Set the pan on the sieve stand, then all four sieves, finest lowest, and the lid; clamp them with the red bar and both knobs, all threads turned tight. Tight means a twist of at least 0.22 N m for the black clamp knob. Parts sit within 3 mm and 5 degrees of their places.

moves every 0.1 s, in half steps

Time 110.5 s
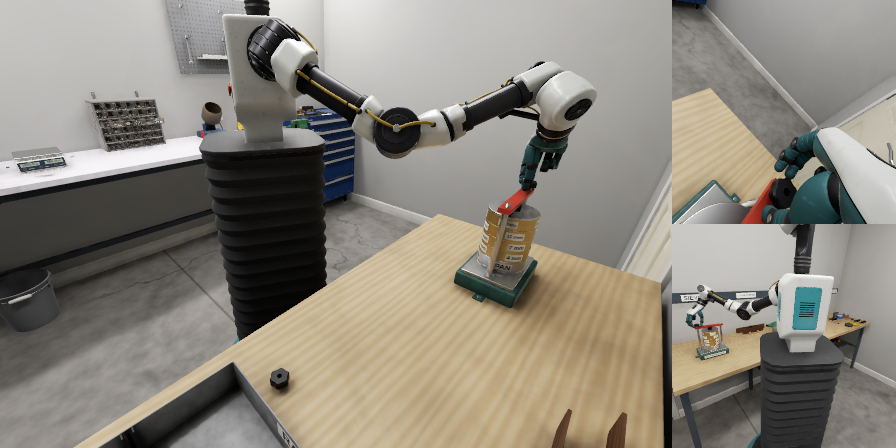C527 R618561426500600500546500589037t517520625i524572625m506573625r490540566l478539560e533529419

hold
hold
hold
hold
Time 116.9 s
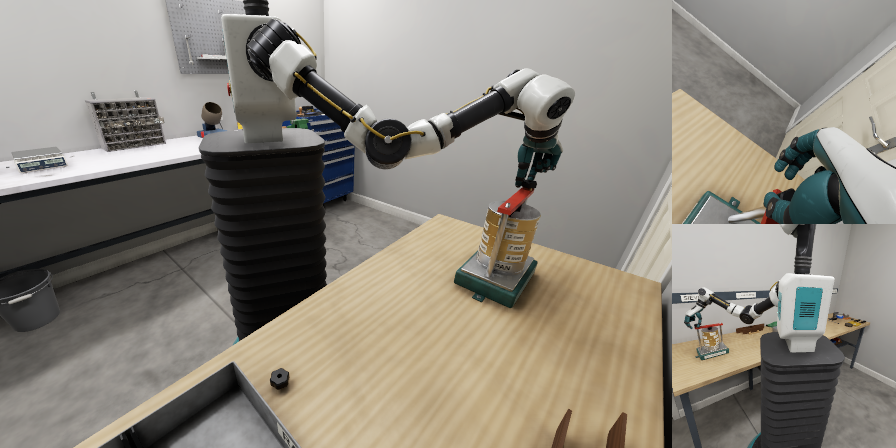C527 R618562431500600500568500574026t519531623i524573625m506572625r490540566l478539560e529537419

R542494528t480503496
R548494507t482501497
R539498480t489494500
R522496464t506489504
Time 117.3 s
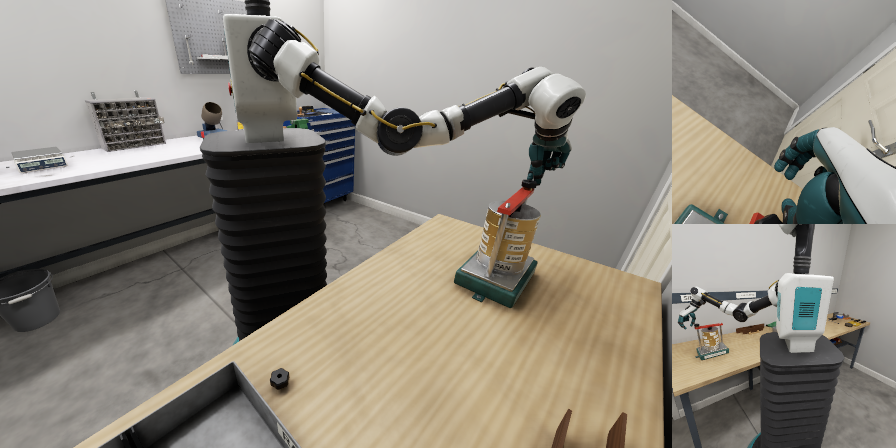C527 R626562433499600500567500574024t499533619i524573625m506572625r490540566l478539560e535531426

R497494459t512489505
R473492465499498498500t514491504
R457496482500492500500t509495502
R453494500500486500500t507497501
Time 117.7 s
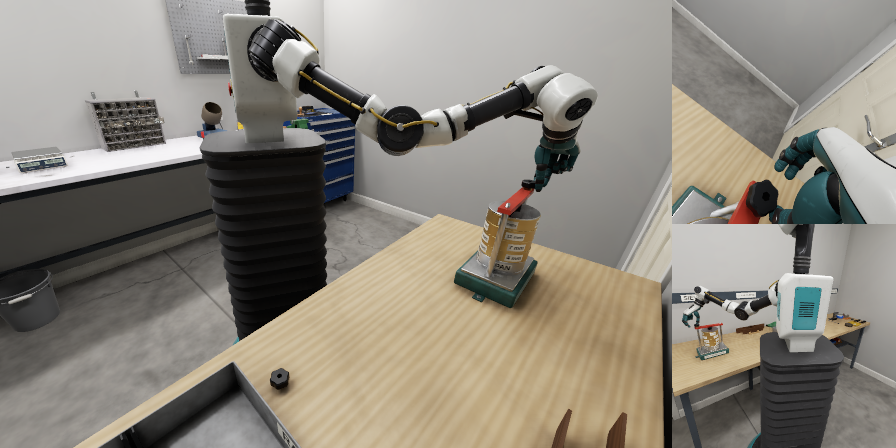C527 R625562426500600500567500575034t509524624i524573625m506572625r490540566l478539560e533531421

R455494512500476500500t507498500
R465492511500468500500t508500500
R487492500500462500500t505502500
R503494489500464500500t501501500
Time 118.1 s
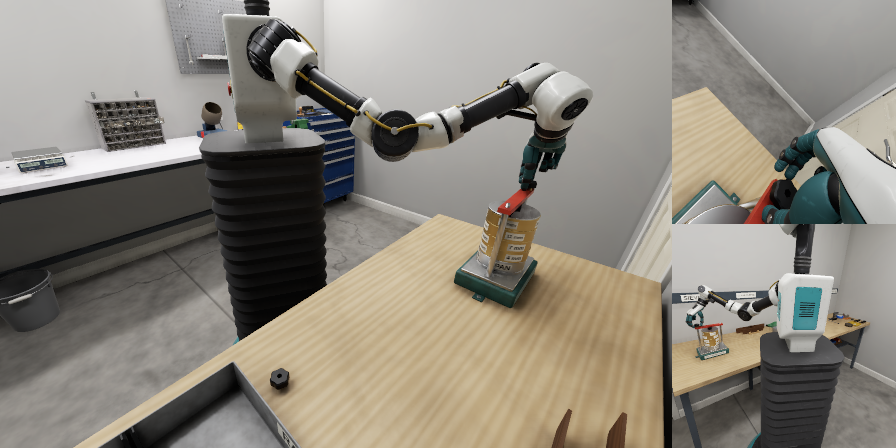C527 R617561426500600499549500587037t517520624i524573625m506572625r490540566l478539560e532531418

R505494493501478502500t498501500
hold
R496496502500498500500
hold
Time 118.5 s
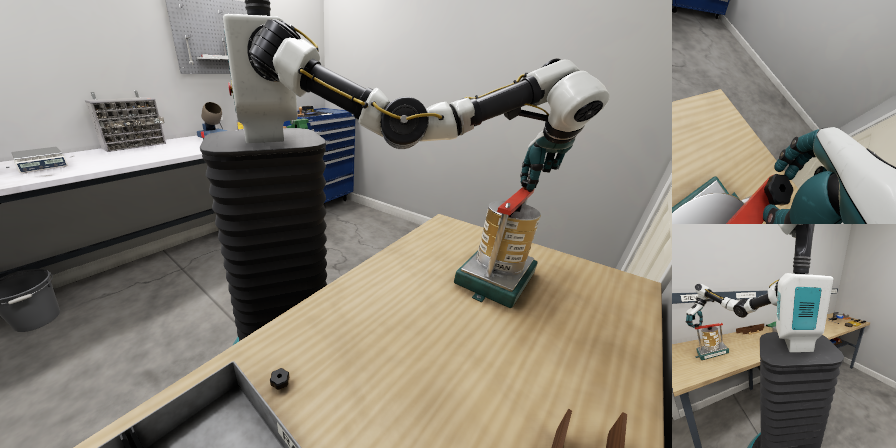C527 R619561425500600500540500592036t515521624i524573625m506572625r490540566l478539560e536526420

hold
hold
R496496502
hold
R497496504
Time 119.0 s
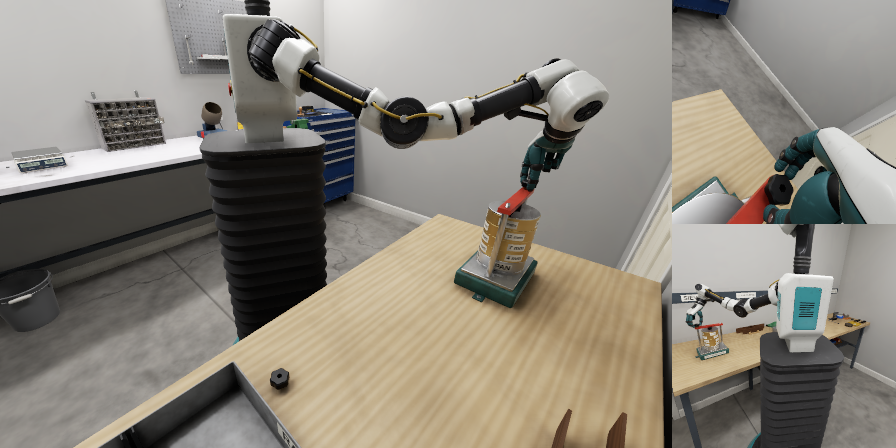C527 R619561425500600500540500592036t515521624i524573625m506572625r490540566l478539560e536526420

R498498510499504498500
R491498522499516498500
R486498534500528500500
R495496543502534499500
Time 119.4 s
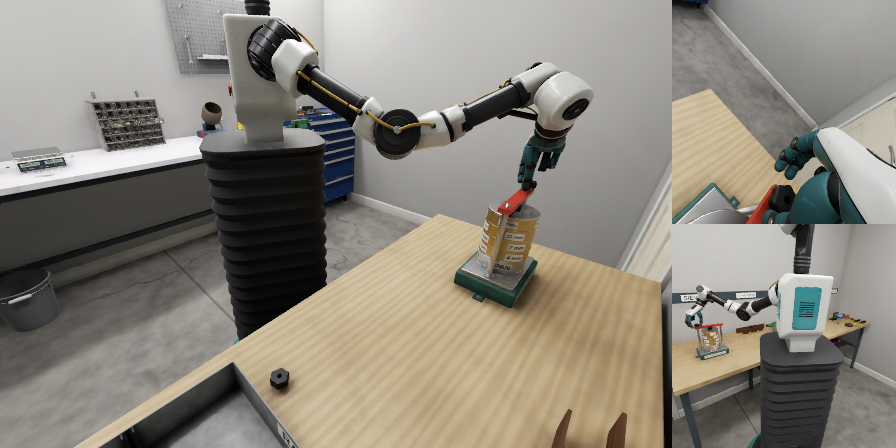C527 R618562428500600499549500587041t514517625i524573625m506572625r490540566l478539560e532532419

R514496545502536499500t501506499
R534496532502530499500t500508499
R547496516500522500500t500513499
R547496491500512500500t496516498
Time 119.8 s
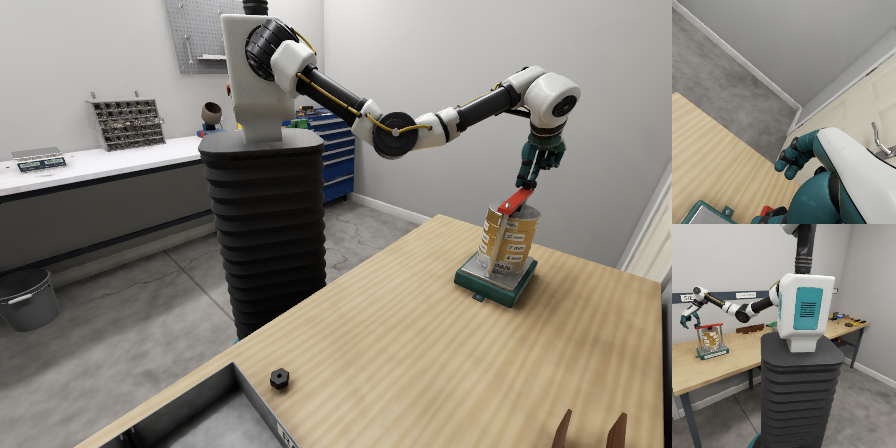C527 R622562433499600500567501574052t526505625i524573625m506572625r490540566l478539560e533533424

R539496475501504497500t493522498
R521496462t489527498
R505496457t483529498
R487496466t478528497
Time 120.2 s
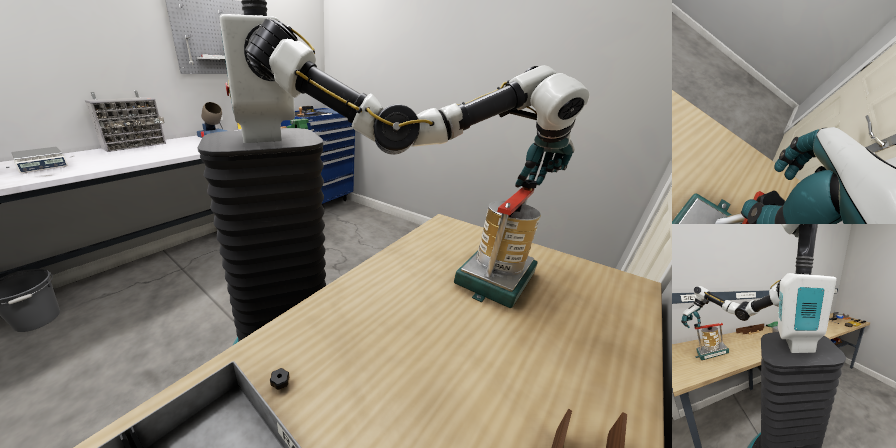C527 R623562429499600501568500573042t538515623i524573625m506572625r490540566l478539560e534531423

R477496481t474524497
R475496504t473519497
R482496523t474513497
R500496536t478508497
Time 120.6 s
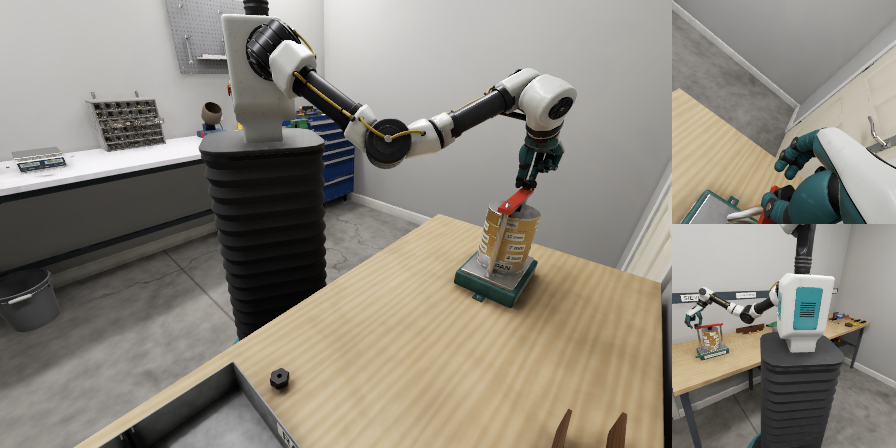C527 R617562430500600500568500574028t520530623i524573625m506572625r490540566l478539560e528537418

R521494541t478507496
R542494530t481508495
R554496513t483512495
R553496484
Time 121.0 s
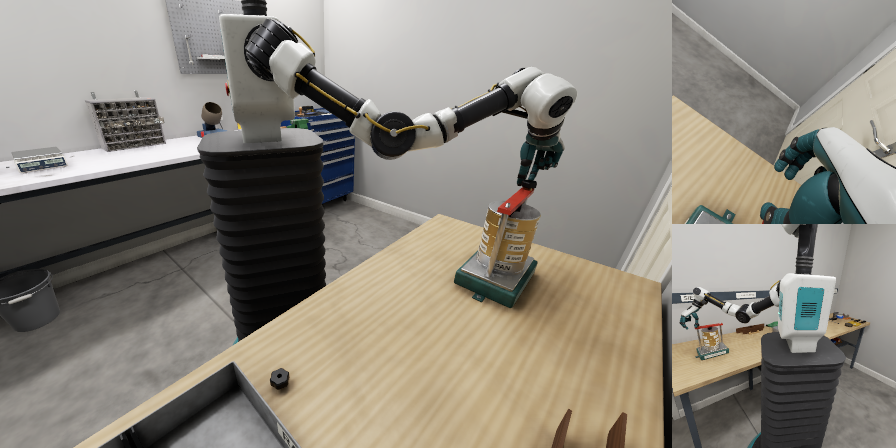C527 R623561435500600501568499573028t514529623i524573625m506572625r490540566l478539560e533534425

R540496459t479514495
R507502452t497498500
R477496460t510490504
R455492483499492498500t513488504
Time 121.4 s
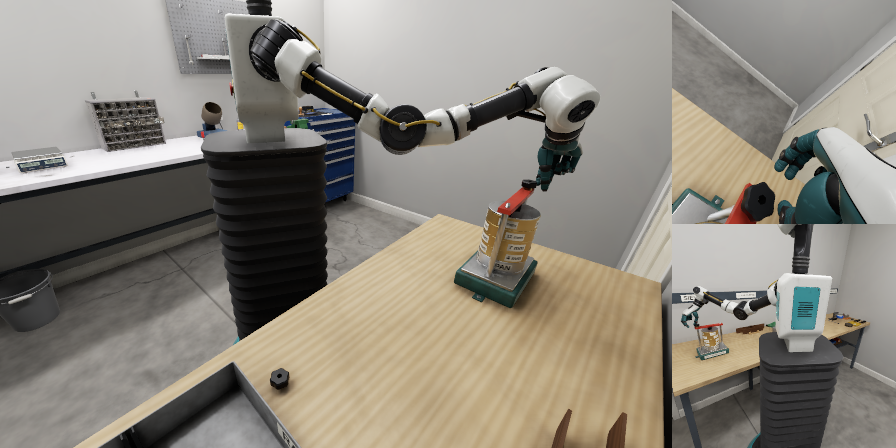C527 R625562425500600500567500574029t506529622i524573625m506572625r490540566l478539560e535529422

R447490502499484498500t512490503
R453492513500474500500
R468492512501468502500t509498501
R488494499498464501500
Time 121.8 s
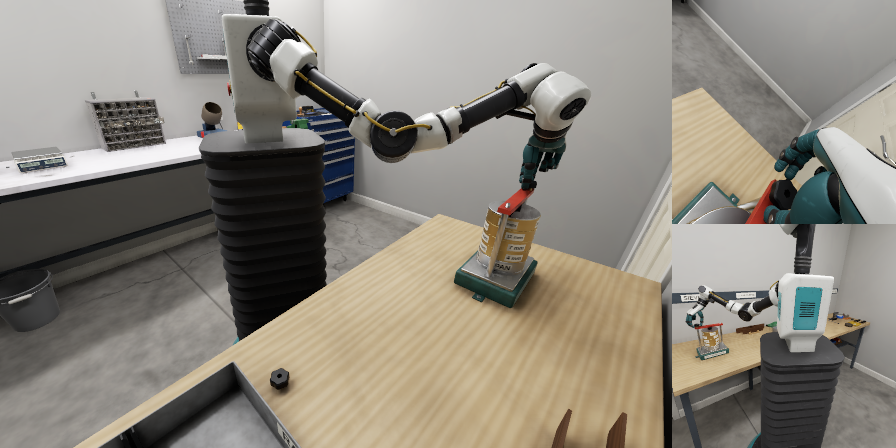C527 R617561427501600500552500585037t516521624i524573625m506572625r490540566l478539560e531533417

R503494489500466500500t501500500
R504496491500478500500t499501500
hold
R496496500
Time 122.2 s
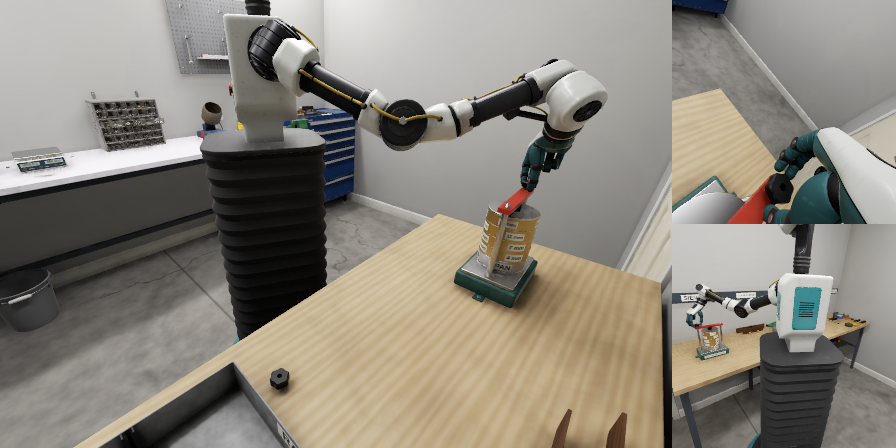C527 R618561425500600500540500592036t515521624i524573625m506572625r490540566l478539560e535527419

R496494502500500500500
hold
hold
hold
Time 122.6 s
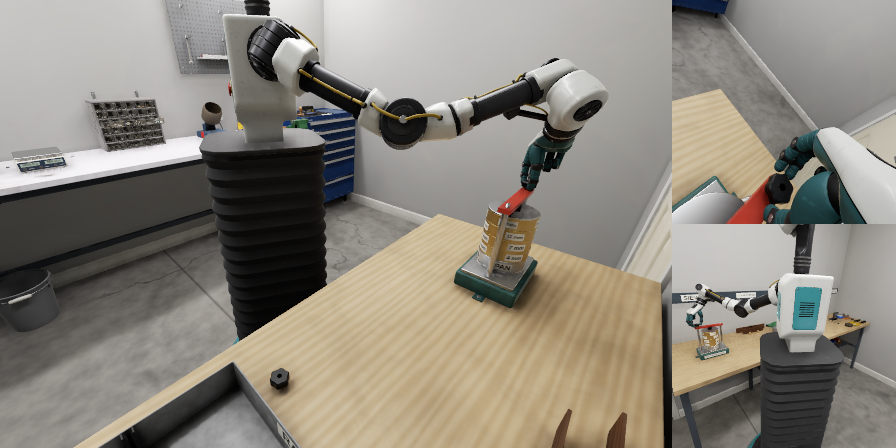C527 R619561425500600500540500592036t515522624i524573625m506572625r490540566l478539560e535526420

hold
R496496500
R493498499
hold
hold
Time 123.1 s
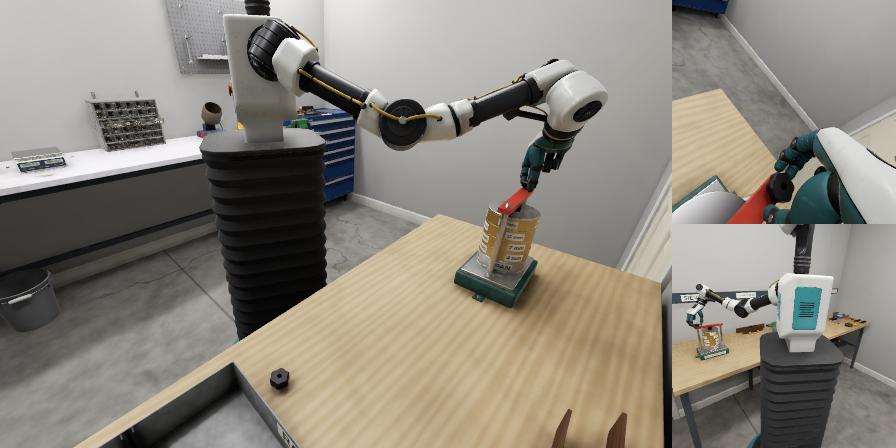C527 R618561425500600500540500592036t515522624i524573625m506572625r490540566l478539560e535527419

hold
Rt500505500i500495500m500495500
hold
Rm500495500
Rt500504500i499500500m500500499
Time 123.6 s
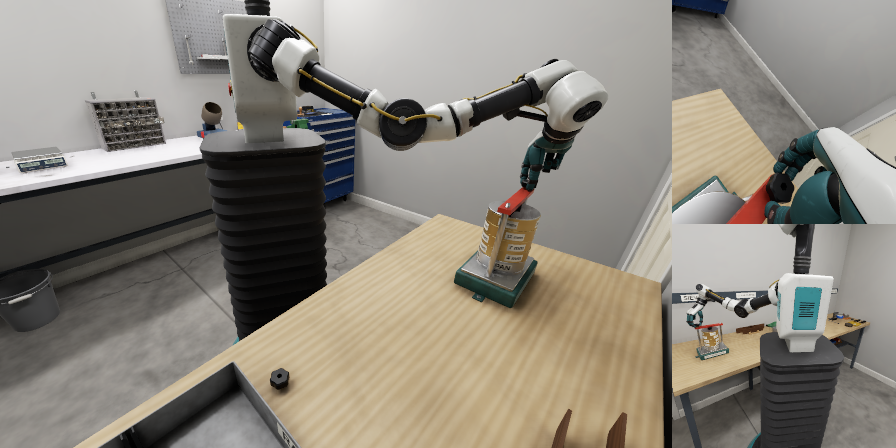C527 R618561425500600500540500592029t515525625i524569625m506569626r490540566l478539560e535527419

Rt500511498i499494499m500494498r500500499l501500499
Rt502524492i498488497m499488495r500500497l501500497
Rt503533486i498482494m499482492
Rm499482493r500500497
Rt504532487i497481494m500481493r500500497l501501497
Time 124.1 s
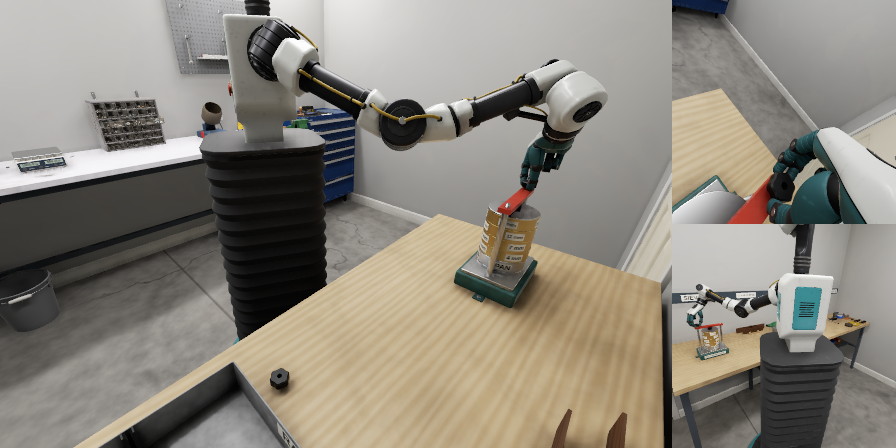C527 R618561425500600500540500592025t514528624i524568625m506568625r490540563l479539557e535527419

R498494501
Ri497482495r500500497
Rr500500497l500500498
R496494500500504500500
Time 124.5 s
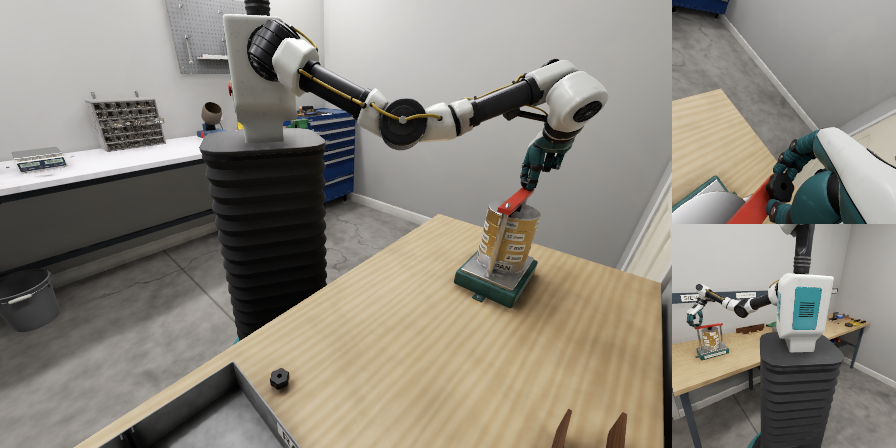C527 R618561425500600500540500592025t515528624i524567625m507568625r490540560l479540554e535526420

R496496500500522500500r500501497l500500498
R496496500500544500500
R496496500500566500500
R497496499500582500500t508533486i497483494r499501499l500501499
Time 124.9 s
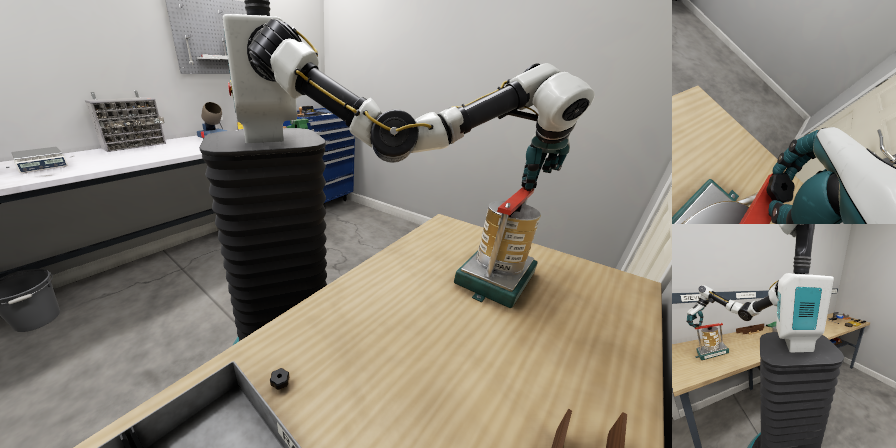C527 R618561425500600500562500578025t511528624i524566625m508569626r490541557l479540552e529534416

R499496498499590498500
R501496497497592499500
R500496496498594501500t512533486i497485495m497479491r500502499l500501499
R502494495500594500500
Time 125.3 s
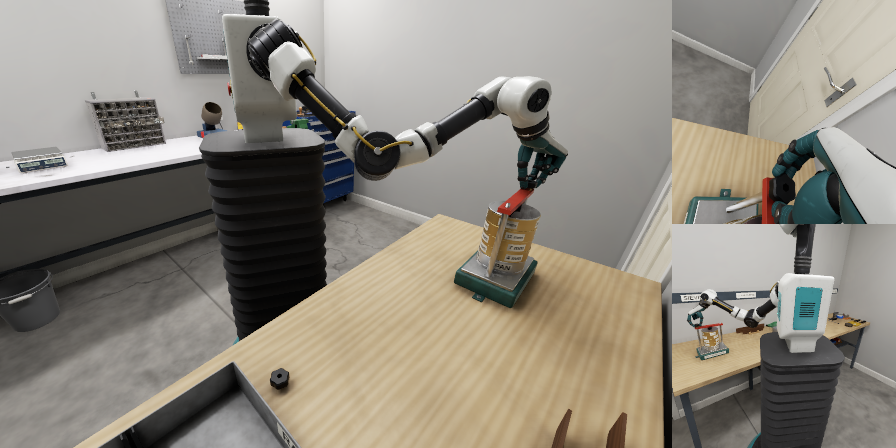C527 R618561426500600500593500536024t509528623i525565625m508570626r490541557l478541552e522544418

R500496496500594500500t515533486
R497494495497594499500
R497494495496594502500t519533486
R496494497498594501500
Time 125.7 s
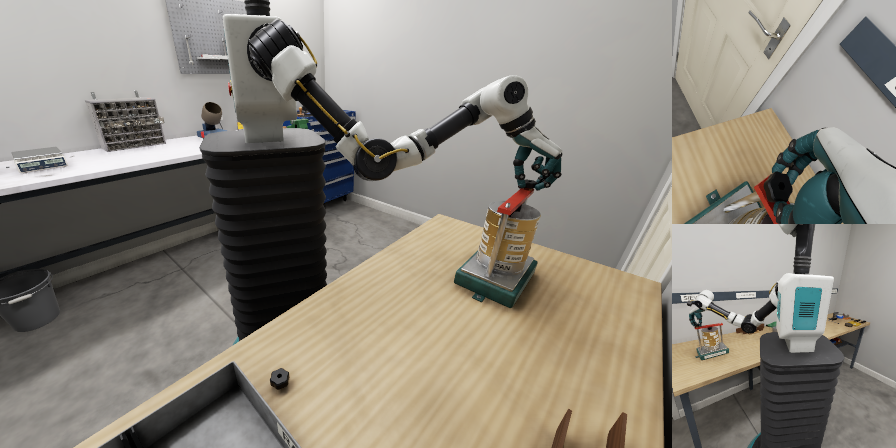C527 R618561424500600501594500466021t507530623i525566625m505564624r490543556l478542551e523548431

R496494505498594501500t520532486i496482493m500487494
R499494512500590500500i496481493m500496499
R505492513499578498500i497480492m501505503
R509492513499562498500t509529488i497480494m500496499
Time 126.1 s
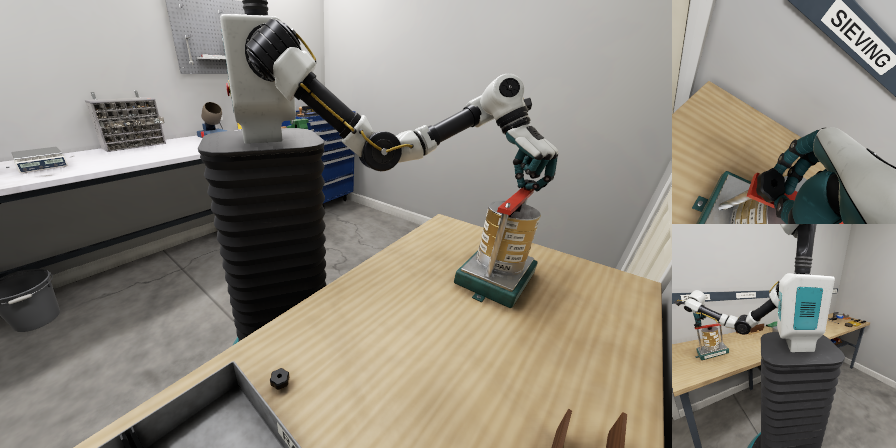C527 R616562423500600501563500422009t509535621i524566625m505553620r490543556l478542551e528545444

R512492514499536498500m500494498
Rm500492497
R511492512t513524490i497480494m500493498
Rt513525489
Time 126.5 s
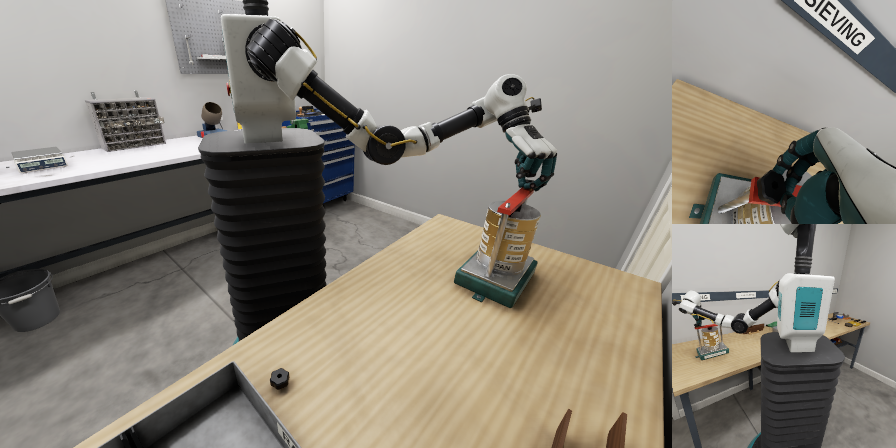C527 R616562423501600499544499410002t505541620i524564625m506552621r490543556l478542551e530543447

Ri496480493m500493497
Rt513521492i496483494m500496498r500500501l500500501
R510492515503498501500t510503500i498495498m500507502r500498503l500500503
Rt506483504i500510500m500521504r500497506l501498506
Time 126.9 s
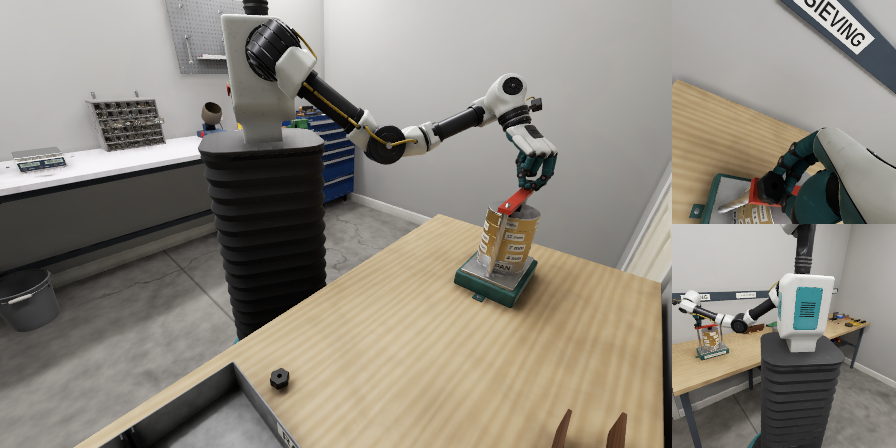C527 R617561423500600499544499410004t504541621i523564626m506554622r490542558l478542553e531542447

Rt505476503i501513499m500519503r500498509l501498507
Rt507472503i501515499m500522502
Rt512478501i500509500m500511501l500499503
R499488503t508492500i500503500m500506500
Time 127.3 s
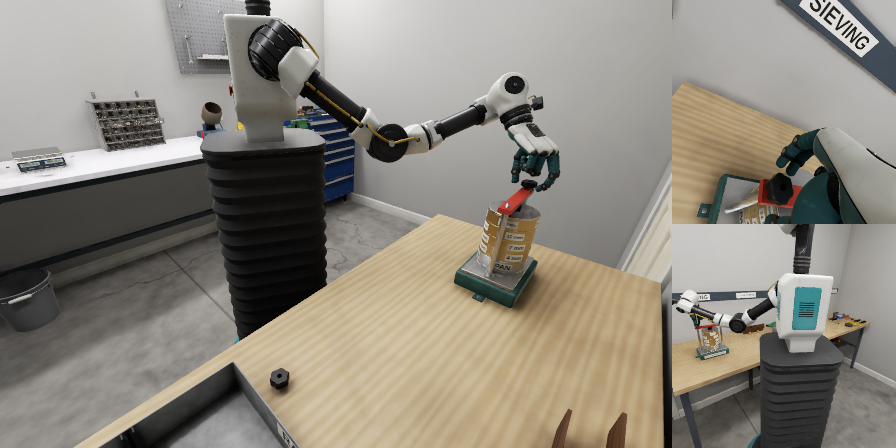C527 R619561426500600500544500410052t513512624i524579625m506578625r490540566l479539559e531541448

R495468498t505501500
R495446498t501505501
R496432500
R496432502
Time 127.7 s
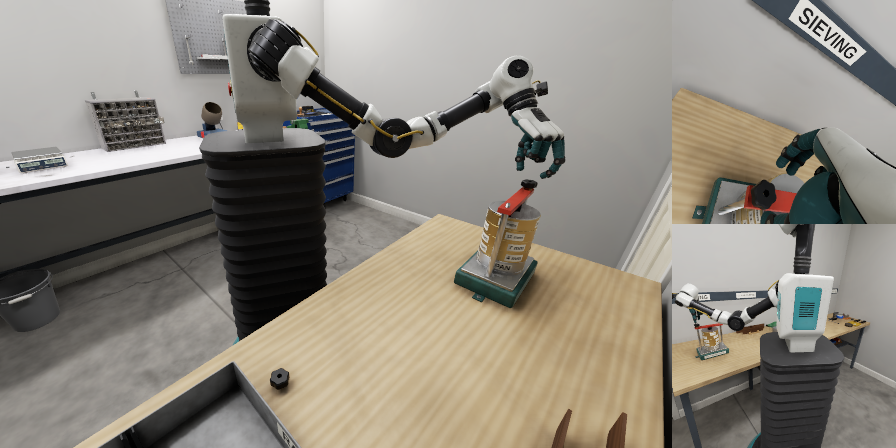C527 R618553425500600500544500410048t516515624i524578625m506578625r490540566l478539559e534538448

R497444504t499501500
R497464504
hold
hold
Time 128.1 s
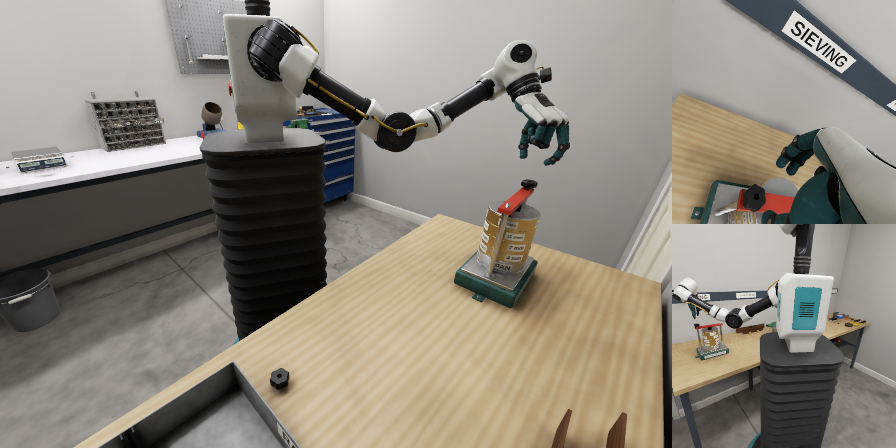C527 R618545425500600500544500410047t515516625i524578625m506578625r490540566l478539559e536535448

R497496499
hold
hold
hold
B501501497
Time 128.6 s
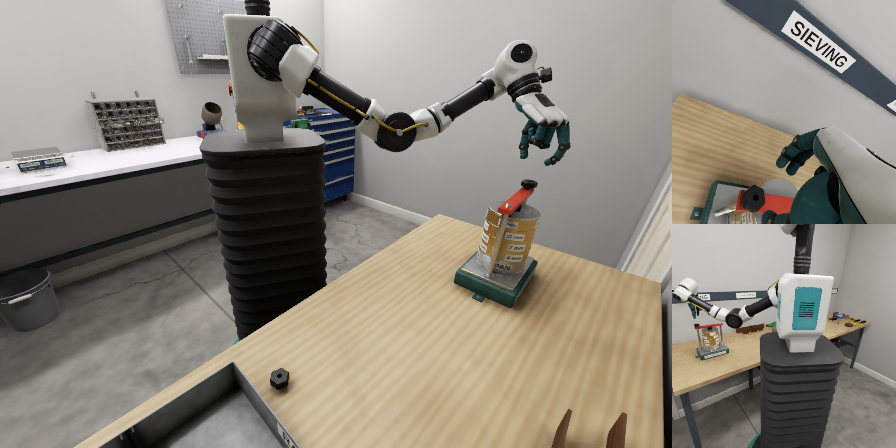C527 R618545425500600500544500410047t515516625i524578625m506578625r490540566l478539559e536535448

B503503489
B506507477
B509511464
B512514454
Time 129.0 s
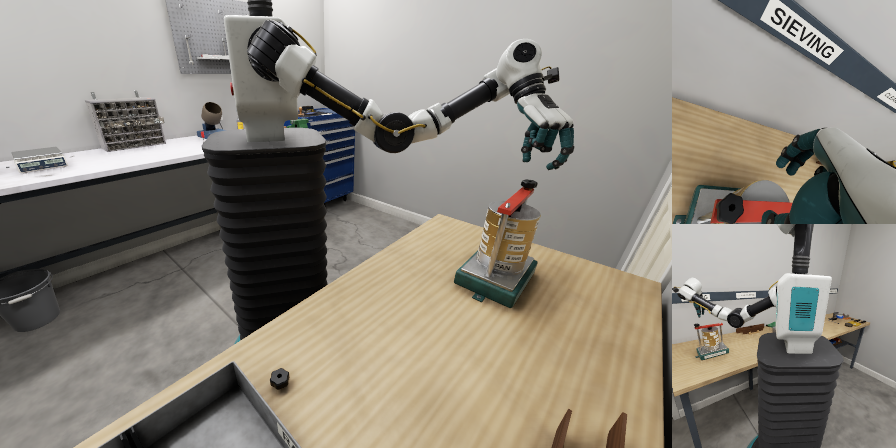C527 R614545415500600500537500407047t515516625i524578625m506578625r490540566l478539559e535535446

B515517444
B517519437
B519520430
B520521426
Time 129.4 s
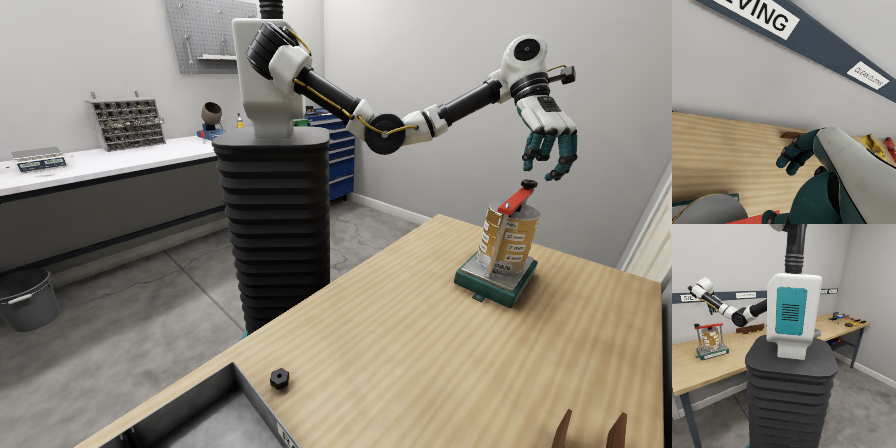C527 R601545394500600500517500402047t515516625i524578625m506578625r490540566l478539559e530535441

B521522423
B520522425
B519521428
B518520430
